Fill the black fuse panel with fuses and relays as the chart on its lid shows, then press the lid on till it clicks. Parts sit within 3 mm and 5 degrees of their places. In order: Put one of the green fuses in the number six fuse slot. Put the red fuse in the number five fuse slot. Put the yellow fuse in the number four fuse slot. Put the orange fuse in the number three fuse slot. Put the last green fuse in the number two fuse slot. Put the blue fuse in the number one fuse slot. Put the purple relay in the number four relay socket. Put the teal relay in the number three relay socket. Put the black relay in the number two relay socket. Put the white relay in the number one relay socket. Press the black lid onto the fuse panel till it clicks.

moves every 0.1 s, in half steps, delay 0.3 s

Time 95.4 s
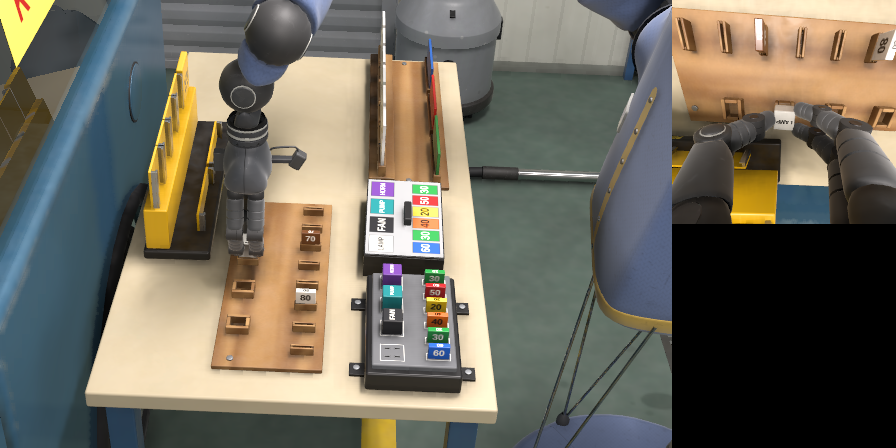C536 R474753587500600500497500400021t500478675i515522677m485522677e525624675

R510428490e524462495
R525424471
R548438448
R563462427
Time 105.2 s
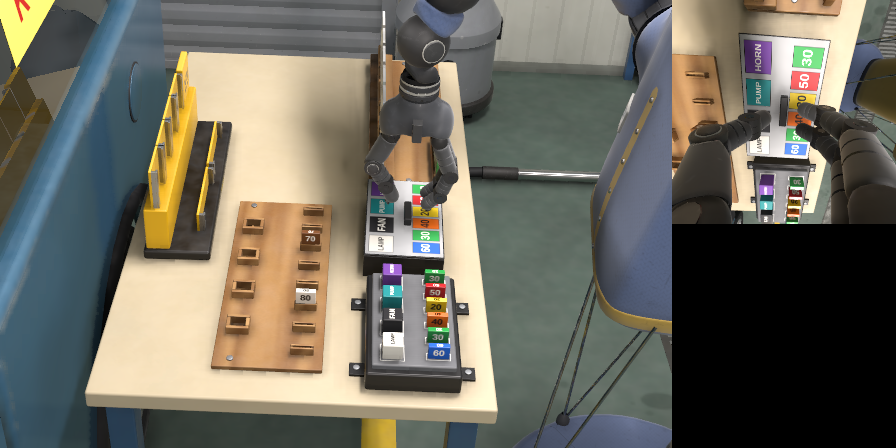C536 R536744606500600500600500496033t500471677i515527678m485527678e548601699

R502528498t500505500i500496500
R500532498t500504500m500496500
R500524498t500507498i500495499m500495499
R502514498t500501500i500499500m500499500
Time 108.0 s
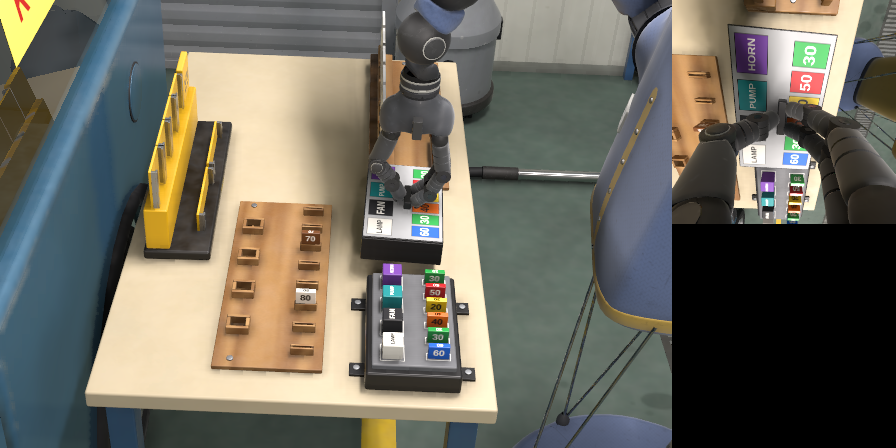C536 R536740605500600500600500495005t500482676i515510677m485510678e550599700

R501494386500498500500e474502401
R501498388e476506403
R503498388e478508403
R503498390e482510403
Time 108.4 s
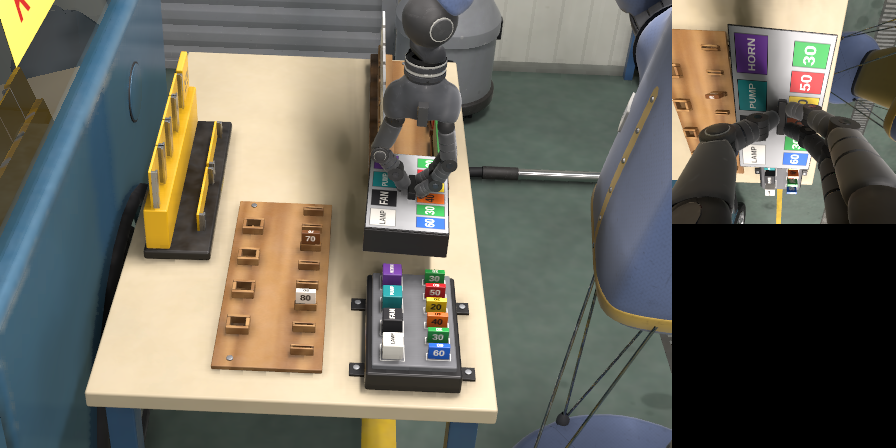C536 R536729590500600500600500495005t500482676i515510677m485510678e552593688

R503498388e486510403
R501502390498498500500e488514404
R500514402
R501528424
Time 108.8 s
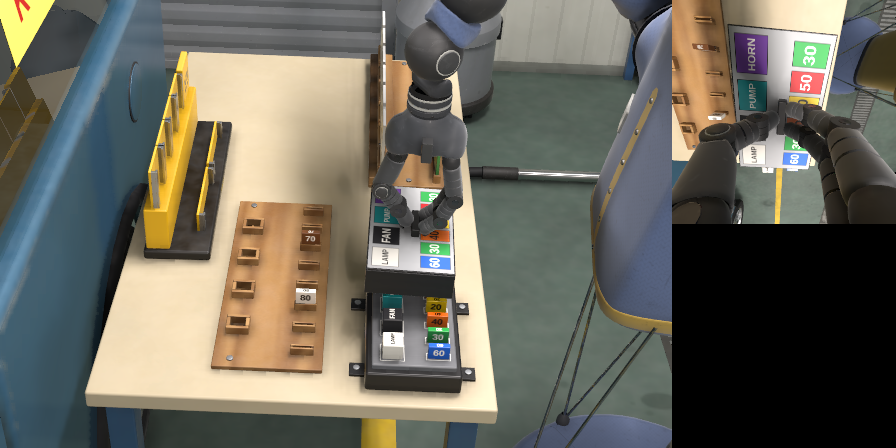C536 R536729567500600500600500495005t500482676i515510677m485510678e548594666

R502536456
R501532484
R502518500
R502504504
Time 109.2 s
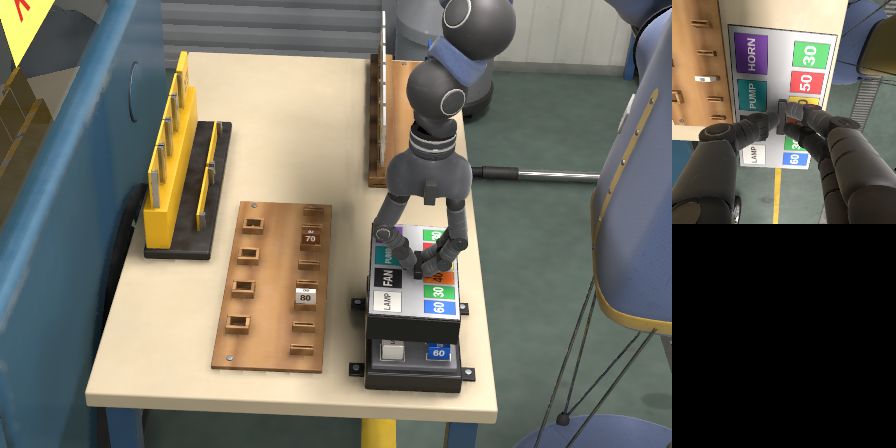C536 R536732547501600500600499496005t500482676i515510677m485510678e545598647

hold
hold
hold
hold
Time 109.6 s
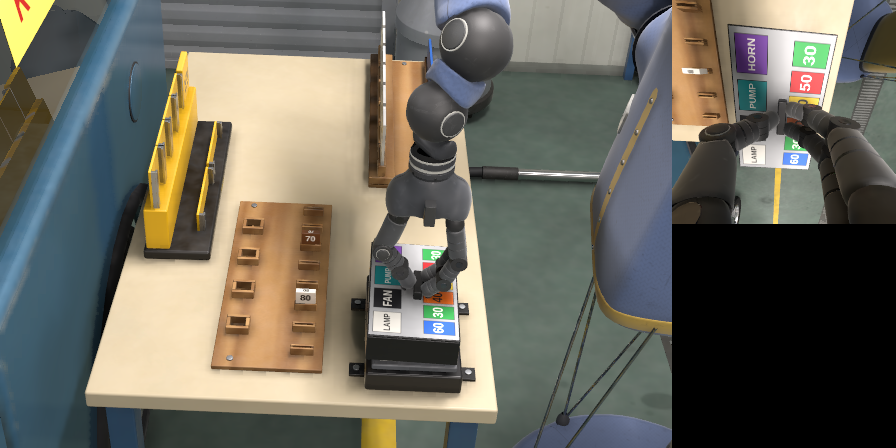C536 R536737545500600500600500496005t500482676i515510677m485510678e543601645

R502498500
R502498502
hold
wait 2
R504502498500498500500
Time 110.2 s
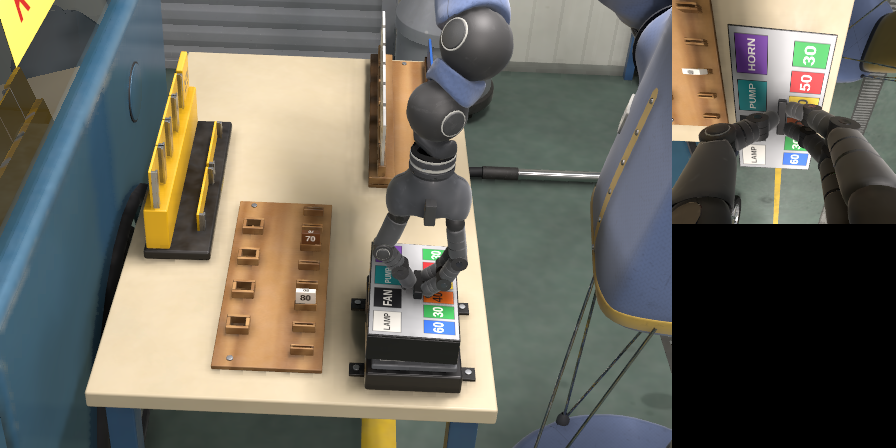C536 R536737545500600500600500496005t500482676i515510677m485510678e542601645

R506506498502496498500
R506510498502496498500
R502512498
R502514500
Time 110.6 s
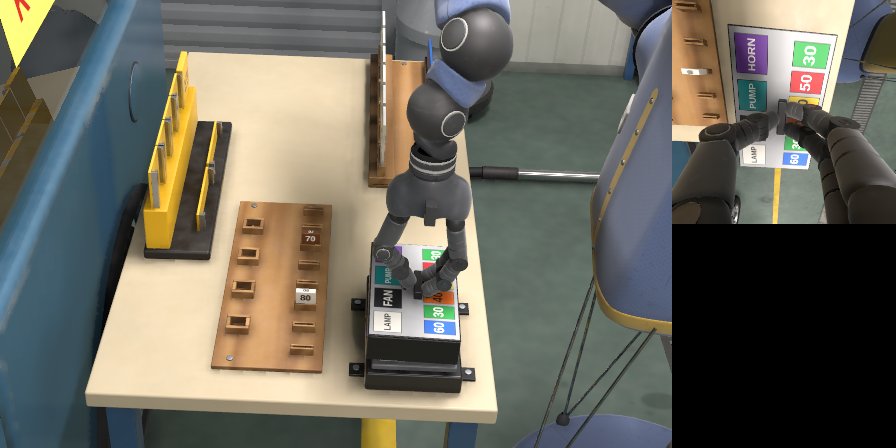C536 R536738545500600500600499497005t500482676i515510677m485510678e542601645

R502512500e496506496
R502514500e496506496
R502516500e492510496
R502520500e490514494
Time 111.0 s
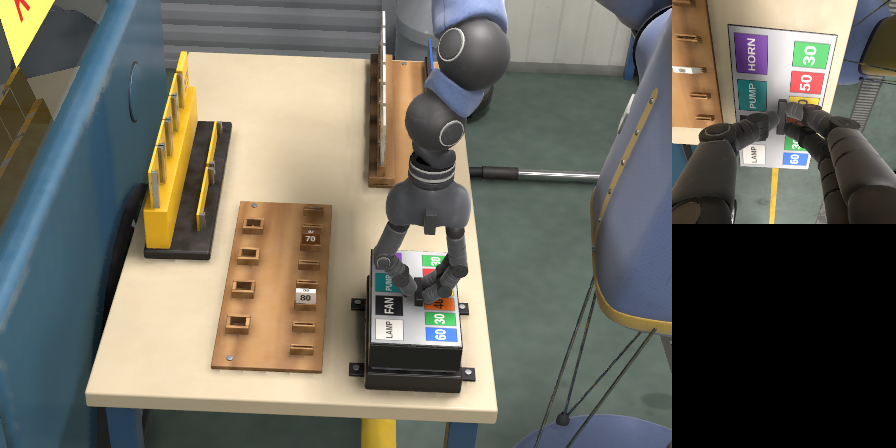C536 R536741545501600500600499499005t500482676i515510677m485510678e541603644

R502528500e488518493
R502528500e488518493
R502526500e488516495
R502516500e492510498
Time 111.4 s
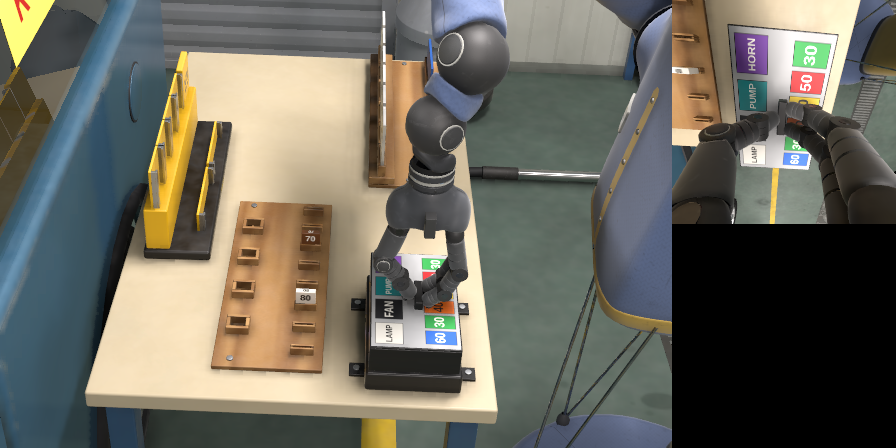C536 R536742545501600500600499498005t500483675i515510677m485510677e541603643

R502506500e496506502
R502498500e498502504
R502492500e500498504
Re500496504
R502492500
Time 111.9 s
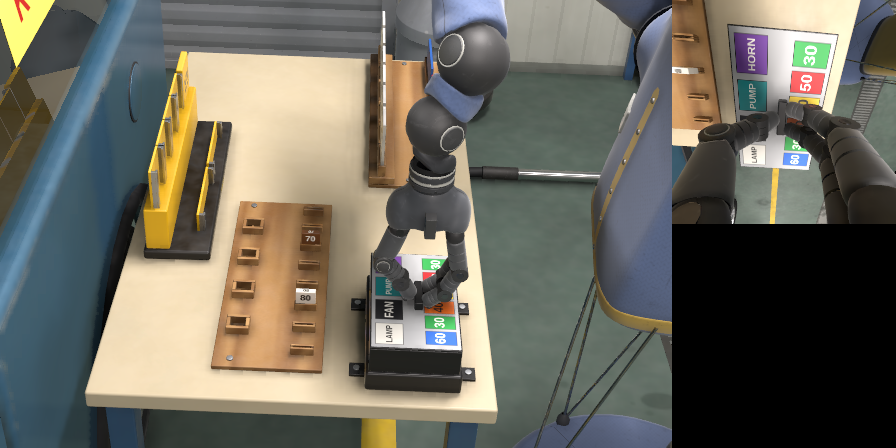C536 R536742545501600500600499498005t500483675i515510677m485510677e541603643

hold
hold
R502494500t500517493i500486494m500487494
R502496500t500500499i500499500m500499500
Rt500499500i500501500m500501500
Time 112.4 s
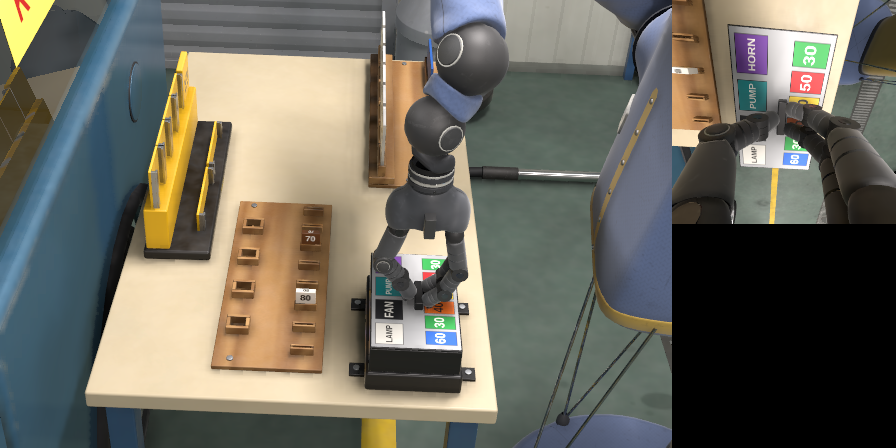C536 R536742545502600500600498498006t500482675i515510677m485510677e541603643

R502494500t500498500i500503500m500503500
R502486500t500497500i500503500m500504500
R502472500t500492500i500512500m500512500
R502450500t500483500i500520500m500520500
R502434500t500476501i500526500m500526500
R502422500t500479501i500523500m500523500e533462521
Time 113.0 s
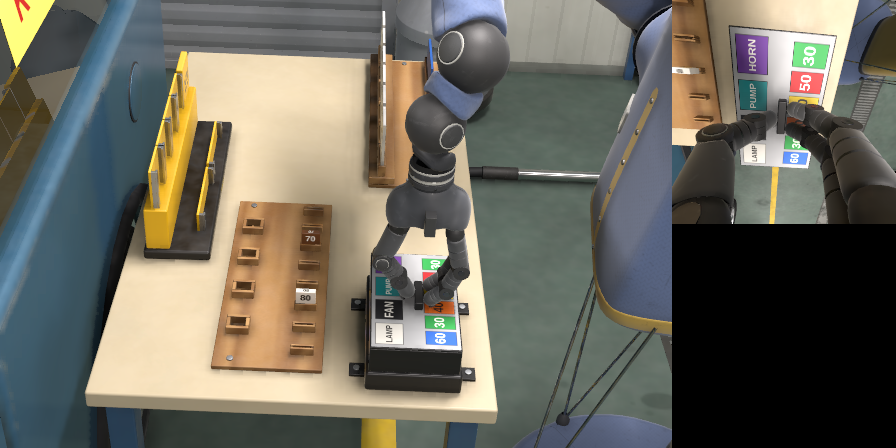C536 R536741545501600500600499498012t500479676i515513678m485513678e541602643

R502420498t500488500e537460518
R502430498t500496500i500508500m500508500e531468515
R502446498e522478511
R502470500
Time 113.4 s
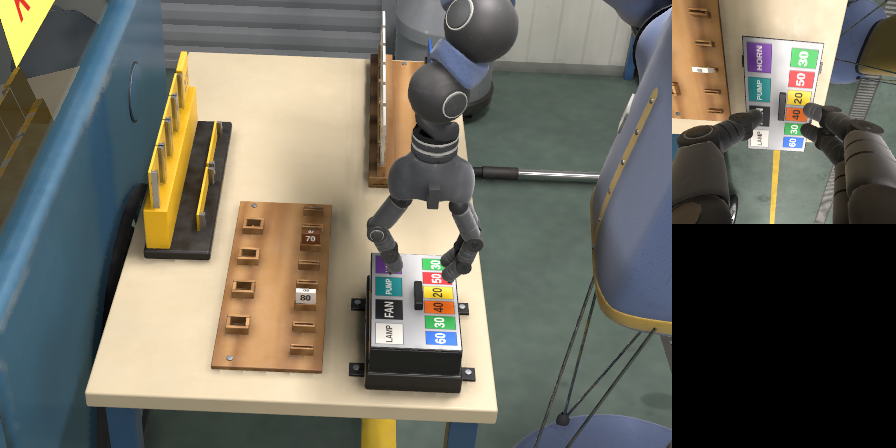C536 R536728545501600500600499498059t500457677i515538678m485538678e546596647

R502490500
hold
R502500498
hold
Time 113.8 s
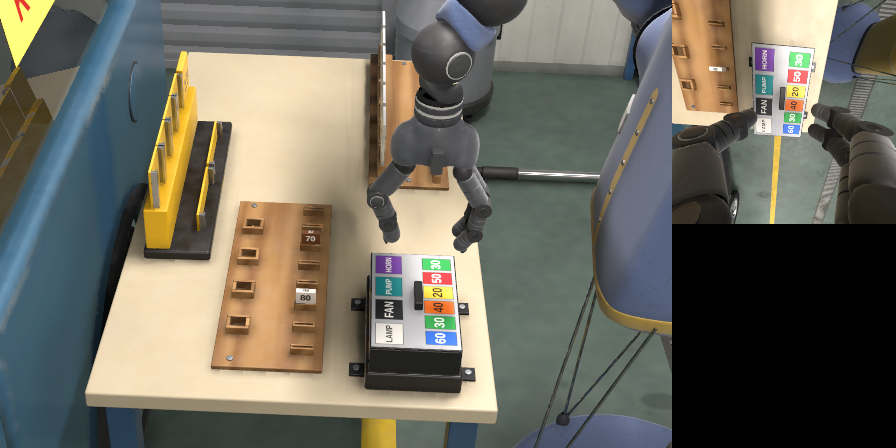C536 R536717545501600500600499499070t500453677i515545678m485545678e552591650

hold
hold
hold
hold
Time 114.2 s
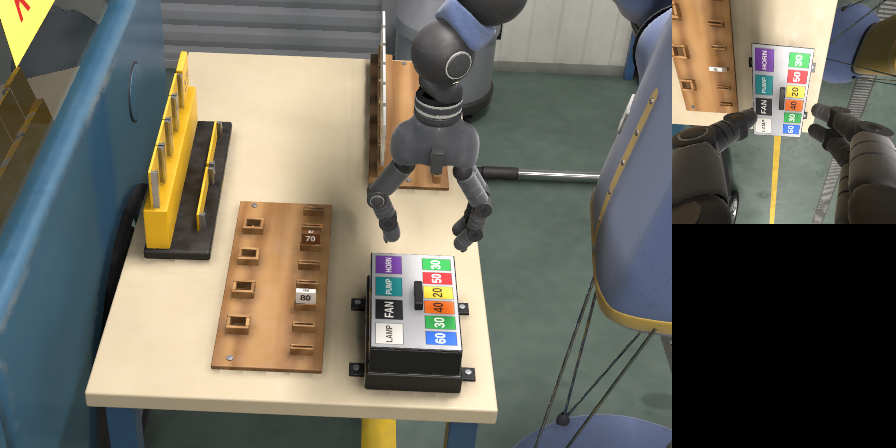C536 R536717545501600500600499499070t500453677i515545678m485545678e552591649

hold
hold
hold
hold
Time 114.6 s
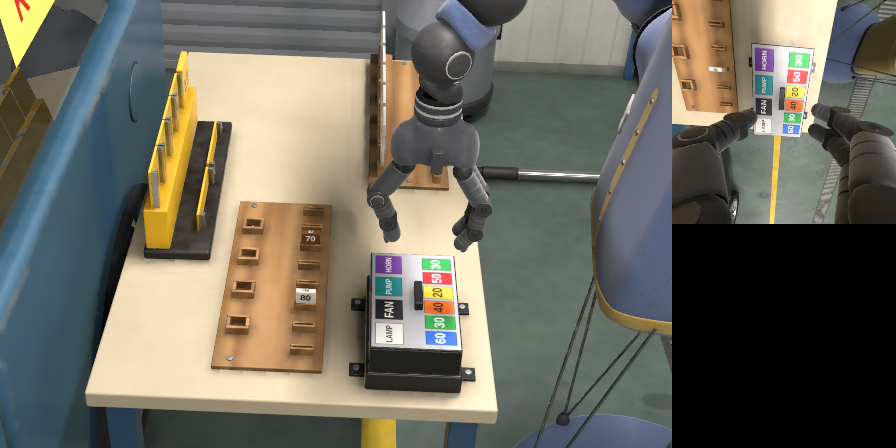C536 R536717545501600500600499499070t500453677i515545678m485545678e552591649

hold
hold
hold
hold
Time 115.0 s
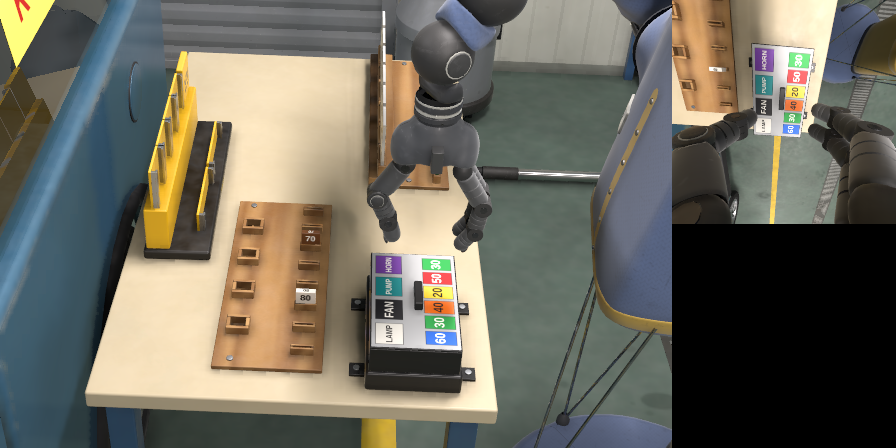C536 R536717545501600500600499499070t500453677i515545678m485545678e552591649

done
